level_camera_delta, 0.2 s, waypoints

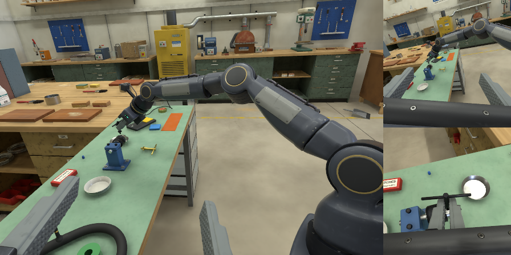R -303 351 798, -71 67 23, 31 0 95, 7. L -51 138 141, -6 7 100, 95 32 4, 110. Camera 488, -2 42 91, 100 5 0

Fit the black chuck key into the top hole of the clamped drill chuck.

R502506499500497501493 L500500500
